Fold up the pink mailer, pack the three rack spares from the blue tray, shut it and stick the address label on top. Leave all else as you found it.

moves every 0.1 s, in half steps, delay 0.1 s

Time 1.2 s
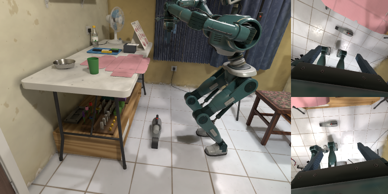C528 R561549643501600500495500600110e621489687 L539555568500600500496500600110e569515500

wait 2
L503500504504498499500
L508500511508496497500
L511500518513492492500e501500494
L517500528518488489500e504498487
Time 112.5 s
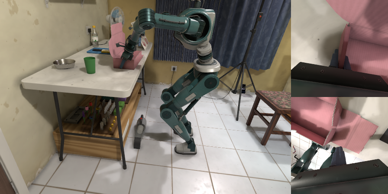C528 R489580641500596473465525590000e550522699 L458602555458590508519500598009e501515489

R495500555482558488500e545508523
R495500557482556488500
R495508559483550490500
R494520563485538492500
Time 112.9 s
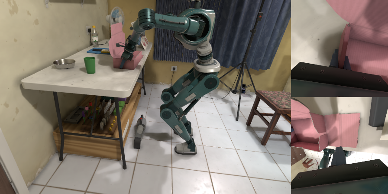C528 R488580653494592462506539592000e560524703 L458602555458590508519500598009e501515488

R492534569487524495500
R492540565492512499500
R494538553494504501500
R498526532
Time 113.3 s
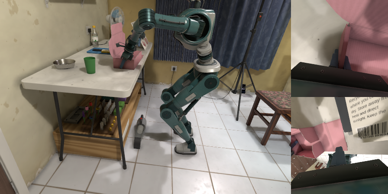C528 R487586665491589456517545588000e564526705 L458602555458590508519500598009e501515488

R498512516
hold
hold
hold
R500502498 L500516496508500501500
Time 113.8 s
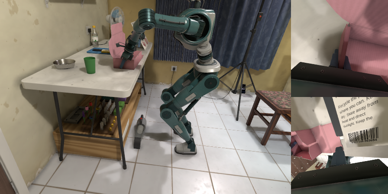C528 R487589668491589455517546587000e565528705 L458602555458590508519500598009e501515488

L498516496516500500500
L498514496520500500500
L498514496522500499500
L498514496522500499500
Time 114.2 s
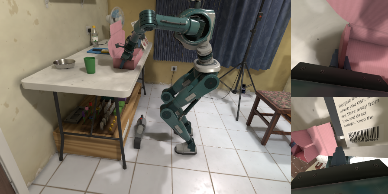C528 R487589668491589455517545587000e565528705 L458602555460590516519490598009e503517484

R496502498 L498514496520500500500
R482508486494498501500
R468512470488494501500
R467508460482494502500
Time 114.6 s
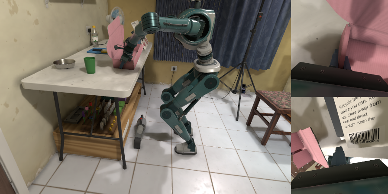C528 R485590666491588453516548586000e561529704 L458602555462588528518477596009e506519478

R471496459480498504500
R476488465480500504500e485500494
R478486470484500502500e485498494 Le500504498
R486490484
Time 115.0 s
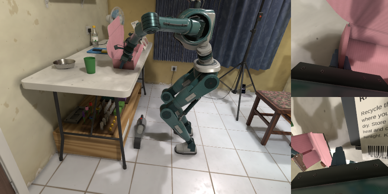C528 R479589658490580441513560579000e557530702 L458602555462588528518478596009e506519478

R495498493498500500500
R498500498 L498514498491500505500
L498514498481500506500
L498516498477500507500
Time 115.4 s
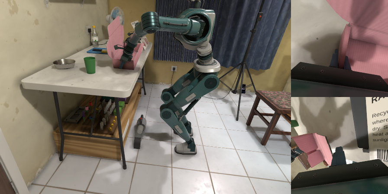C528 R478588657490579439513561578000e556530702 L458602555461589524518482597009e504518481

L498516498477500507500
L498516498481500506500
L498516496483500506500
hold
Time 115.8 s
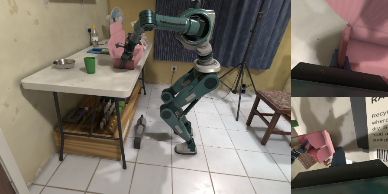C528 R478588657490579439513561578000e556530702 L458602555459590512519496598009e502516487

hold
hold
R489498491500498500500
R480494482500496500516
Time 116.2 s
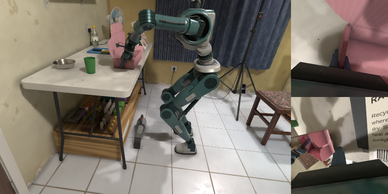C528 R478588657490579439513561578000e556530701 L458602555458590509519498598009e501516487

R482480472
R488466465500498500531
R490464453
R491468443498500500527
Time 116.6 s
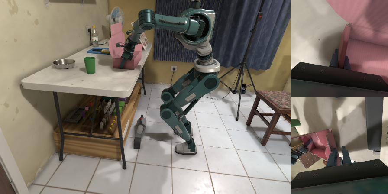C528 R475582651491579439511561578025e552529700 L458602555458590507517500599009e501516488

R491476441
R491486443500500498521
R491496447498500498500
R490504451496500500506e480498488
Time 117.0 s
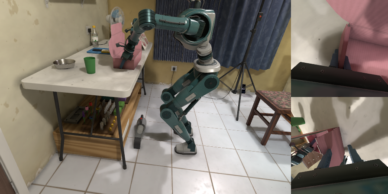C528 R473578639491579439511562578060e548528697 L458602555458590508518500598009e501516488

R492512451496500500500e478500487
R491518447496500500500e476504485
R492526449502500500500 Le500504500
R493528457508500499494
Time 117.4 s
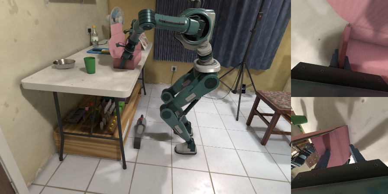C528 R472580629491577437511564576062e544528695 L458602555458590507518500598009e501516488

R494528466520500496500
R495526474532500494489
R498524484537500493500
R499524492539500493496
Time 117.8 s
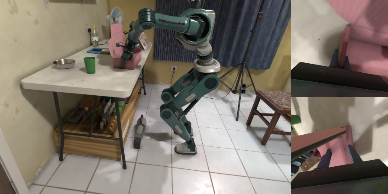C528 R470585621493586450512550585047e536524688 L458602555458590507518500598009e501515489

R500524496539500493500
R500524498537500493500
R498526500536500496500
R498526498536500496500
